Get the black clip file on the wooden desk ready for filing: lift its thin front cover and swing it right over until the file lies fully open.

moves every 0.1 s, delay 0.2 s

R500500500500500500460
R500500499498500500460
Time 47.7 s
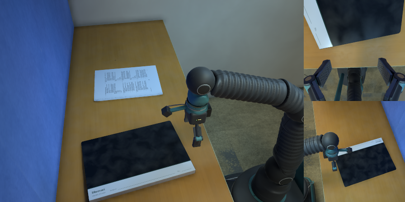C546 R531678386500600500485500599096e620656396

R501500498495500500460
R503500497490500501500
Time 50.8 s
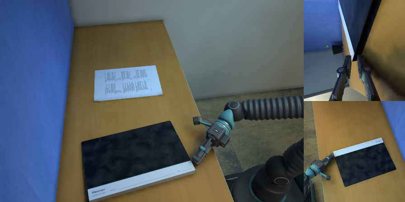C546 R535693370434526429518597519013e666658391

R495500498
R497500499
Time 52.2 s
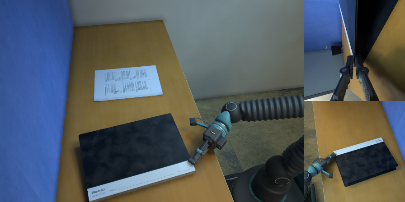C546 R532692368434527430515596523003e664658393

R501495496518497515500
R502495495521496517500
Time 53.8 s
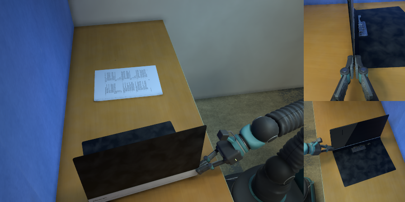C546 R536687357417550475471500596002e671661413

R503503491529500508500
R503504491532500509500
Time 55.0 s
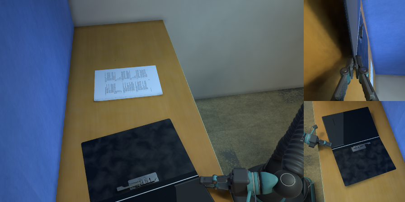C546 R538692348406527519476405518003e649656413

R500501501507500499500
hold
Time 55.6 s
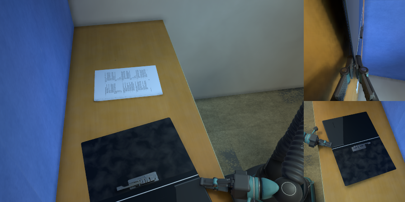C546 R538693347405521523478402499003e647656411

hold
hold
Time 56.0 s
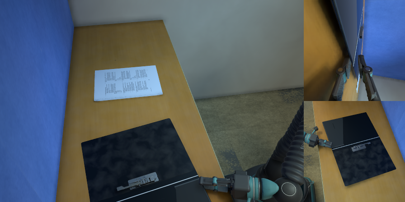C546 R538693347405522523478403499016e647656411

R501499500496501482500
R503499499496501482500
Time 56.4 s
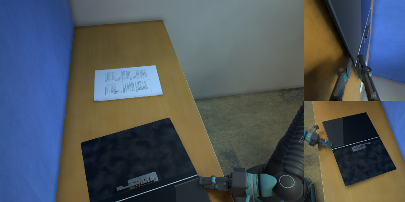C546 R538693348410538523462408503013e647656410

R517496495497500489500
R521493495499500494500
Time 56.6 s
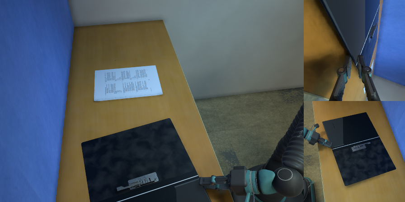C546 R540692347416549523451413506013e647655410

R519487495
R515482496500500499500
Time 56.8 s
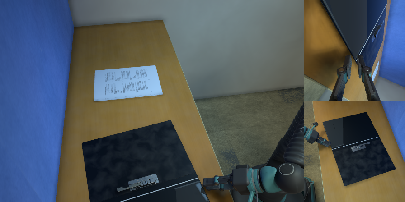C546 R543692346421557522443418508013e648656410

R509484497
hold
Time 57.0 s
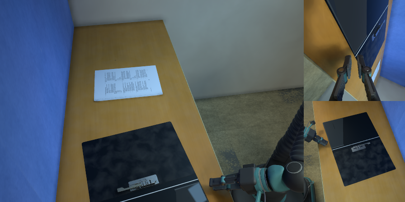C546 R547689345422558522442419508013e648656412

R500499500
hold
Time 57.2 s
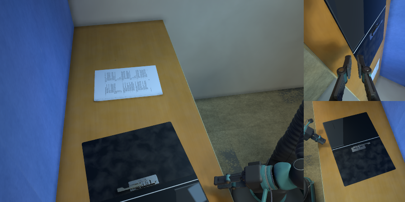C546 R550685344422559521442419508013e648656413

R500500500500500500540
R502489499500500500540
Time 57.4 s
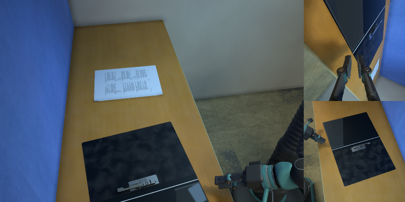C546 R550685344422559522441419508013e648656413

R505474499500500500540
R506466499500500500540
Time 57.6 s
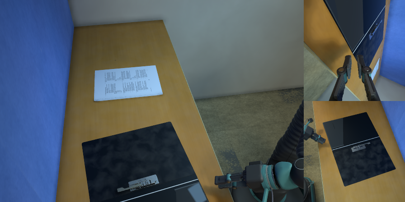C546 R550684344422559522441419508013e648656413

R506467498500500500540
R504475498500500500540
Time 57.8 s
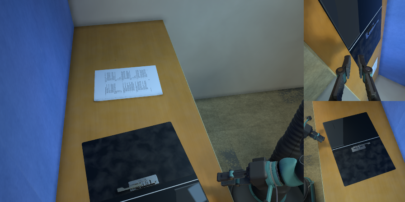C546 R551678344422559521441419508022e647656413

R503483499500500500540
R502491500500501500540
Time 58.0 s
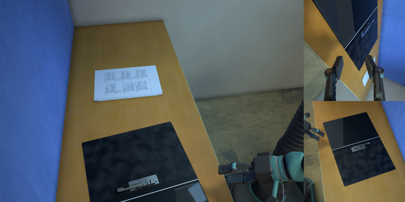C546 R552671343422559521441419508053e647656412

R501496500500500501540
R500499500500500501538
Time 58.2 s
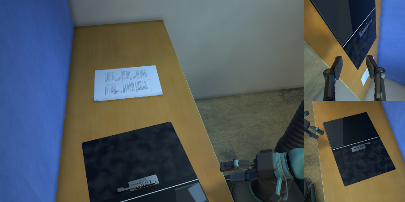C546 R553669343422559522441420508053e646656412

hold
hold
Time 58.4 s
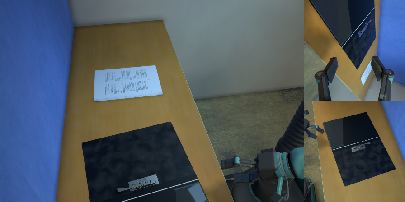C546 R553668343422559522442419508082e646656412

hold
hold
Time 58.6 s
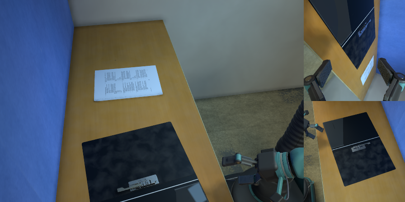C546 R553668343422558522442419508096e646656412

hold
hold
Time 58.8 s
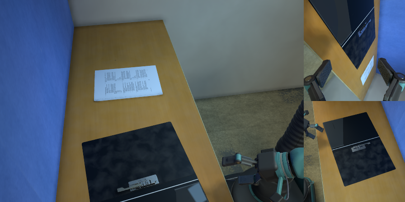C546 R553668343422558522442419508096e646656412

hold
hold
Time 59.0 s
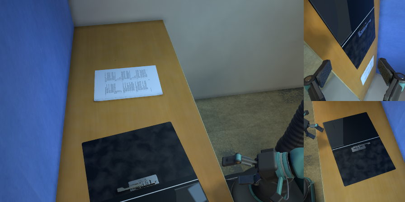C546 R553668343422558522442419508096e646656412

hold
hold
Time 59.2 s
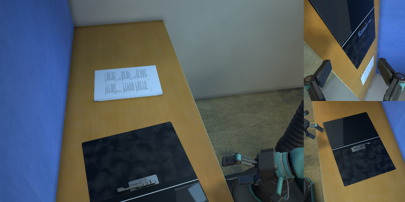C546 R553668343422558522442419508096e646656412

hold
hold
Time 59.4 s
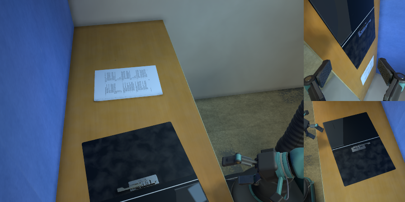C546 R553668343422558522442419508096e646656412

done
